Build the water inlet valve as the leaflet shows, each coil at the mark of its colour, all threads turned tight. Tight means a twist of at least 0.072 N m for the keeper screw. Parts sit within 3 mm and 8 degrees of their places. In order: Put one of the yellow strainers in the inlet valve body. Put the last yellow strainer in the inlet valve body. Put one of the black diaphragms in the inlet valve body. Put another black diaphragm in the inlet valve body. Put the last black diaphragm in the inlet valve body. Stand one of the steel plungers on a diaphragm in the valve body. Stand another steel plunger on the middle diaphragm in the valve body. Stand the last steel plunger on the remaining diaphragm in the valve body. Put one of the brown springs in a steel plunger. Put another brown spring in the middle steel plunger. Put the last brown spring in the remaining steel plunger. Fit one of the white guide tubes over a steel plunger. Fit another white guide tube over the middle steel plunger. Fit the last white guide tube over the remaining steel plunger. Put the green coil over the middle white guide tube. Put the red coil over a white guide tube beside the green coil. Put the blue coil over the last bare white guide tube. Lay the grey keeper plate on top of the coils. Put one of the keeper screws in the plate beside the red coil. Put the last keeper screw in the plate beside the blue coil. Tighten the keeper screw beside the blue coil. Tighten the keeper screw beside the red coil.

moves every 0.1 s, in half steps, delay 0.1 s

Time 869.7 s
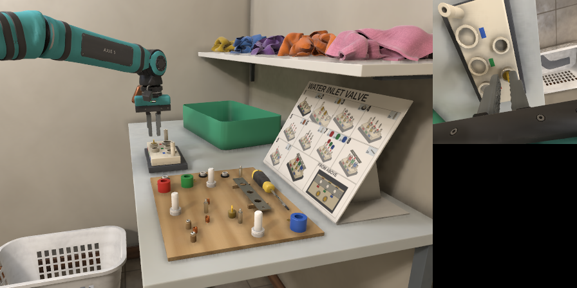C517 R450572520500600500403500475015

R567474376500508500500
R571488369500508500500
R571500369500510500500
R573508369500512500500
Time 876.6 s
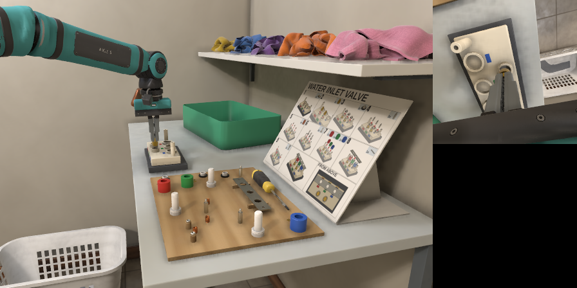C517 R451575511501600500403501474002

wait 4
R499496496
R501496494
hold
hold
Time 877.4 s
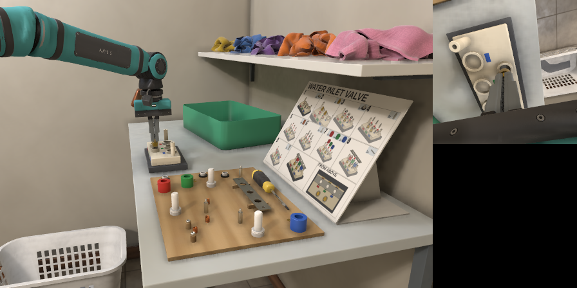C517 R451575511501600500403501474002

hold
R500498498
R498502498
R498506498
R498506498
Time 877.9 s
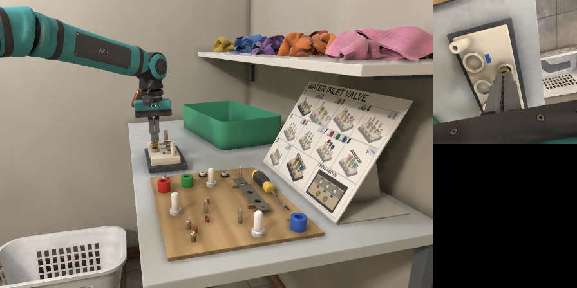C517 R451576511501600500403501474002

hold
R500500498
R500500498
R500504498
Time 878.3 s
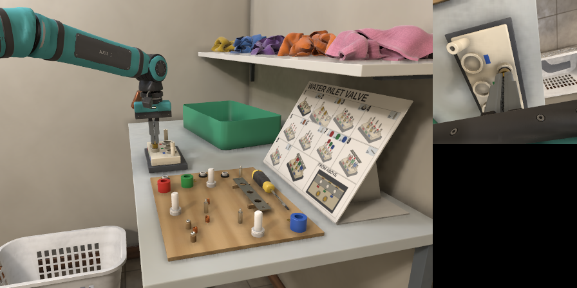C517 R451577511501600500403501474002

R499506496
R499508496
R499506496
R500506498
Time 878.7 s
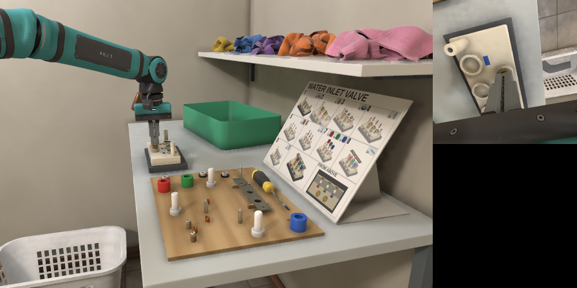C517 R451578511501600500403501474002

R500506498
R500504498
hold
hold
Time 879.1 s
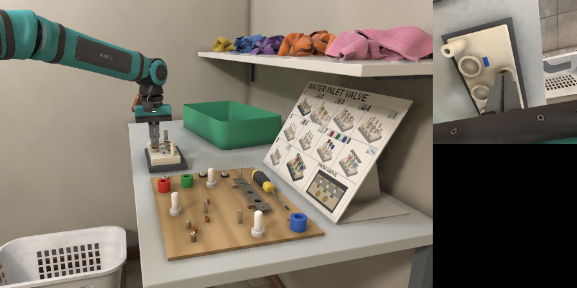C517 R451580511501600500403501474002

R500498498500500500524
hold
hold
hold
hold
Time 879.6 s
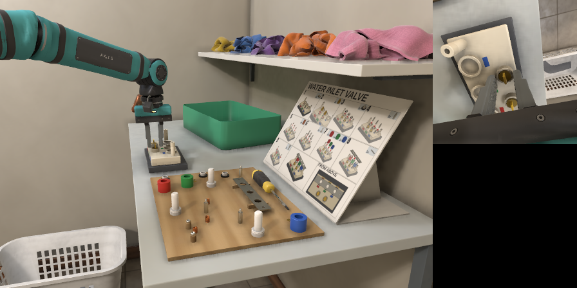C517 R451580511501600500403500474026

R500486498
R501474494500502500500
R506456479500510500500
R514444457500524500500
R528452418500544500500
